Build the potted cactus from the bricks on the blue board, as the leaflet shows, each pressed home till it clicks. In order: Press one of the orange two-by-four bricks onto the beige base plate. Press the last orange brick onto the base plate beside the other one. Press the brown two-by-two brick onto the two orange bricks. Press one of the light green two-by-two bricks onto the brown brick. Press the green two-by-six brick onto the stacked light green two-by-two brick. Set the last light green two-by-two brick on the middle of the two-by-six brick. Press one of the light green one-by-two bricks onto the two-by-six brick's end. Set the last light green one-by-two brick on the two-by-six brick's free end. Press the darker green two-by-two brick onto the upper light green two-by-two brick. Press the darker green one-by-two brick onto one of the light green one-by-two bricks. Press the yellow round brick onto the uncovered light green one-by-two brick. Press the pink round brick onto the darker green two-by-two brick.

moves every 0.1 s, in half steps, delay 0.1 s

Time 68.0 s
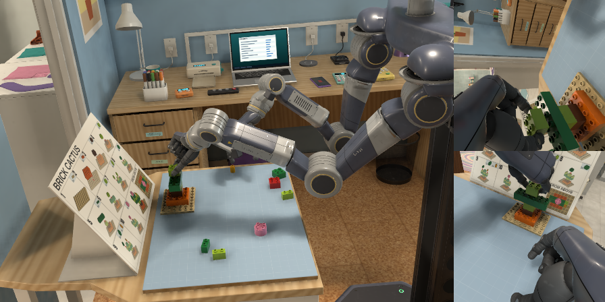C526 R504666565506591458401500485036t515512624i515581625m507543574r490540566l479539559e584673603 L451659549436577498504500400016t515476624i515434625m506455562r490458556l478458551e549651512

R578518435504494500500 L502498499500502500500
R576518436504494500500
R570518442503492501500
R561520450
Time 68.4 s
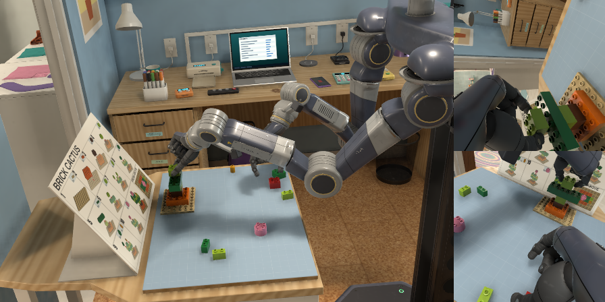C526 R519669553508592461402500481036t515512624i515581625m507543574r490540566l479539559e593675603 L451659549436577498503500400016t515476624i515434625m506455562r490458556l478458551e549650512

R542520465500496500500
R524520481
R511512491
hold
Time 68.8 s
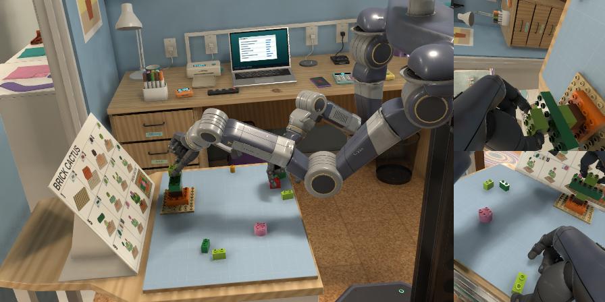C526 R528674545509592462403500477036t515512624i515581625m507543574r490540566l479539559e601675606 L451659549436577498503500400016t515476624i515434625m506455562r490458556l478458551e549650512

hold
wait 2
R501500502 L503500501
L504500502
hold
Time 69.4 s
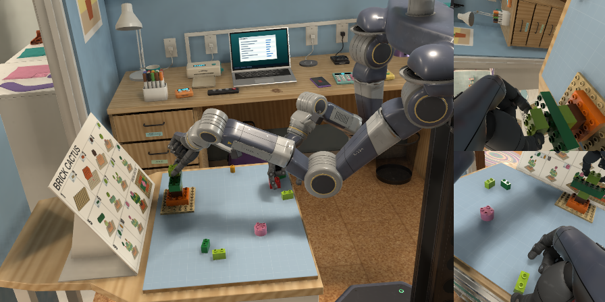C526 R528674545509592462403500477036t515512624i515581625m507543574r490540566l479539559e601675606 L451659549436577498503500400016t515476624i515434625m506455562r490458556l478458551e549650512

hold
hold
R503512501502500499500t500505500i500495500 L501502497
R504524500503502501500 L501506497498500501500
R504528500i500495500 L501508497
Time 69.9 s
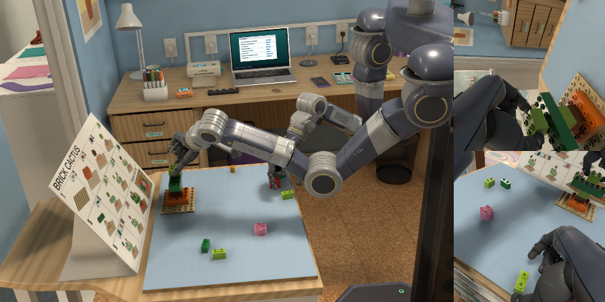C526 R529676545509592462403500477034t515513624i515581625m507543574r490540566l479539559e602675606 L451659549436577498503500400016t515476624i515434625m506455562r490458556l478458551e549650512

R504526500t500504500i500495500 L502508499
R501520502t500504500i500495500
R500512500i500495500 L503502501
Rt499504500i500495500
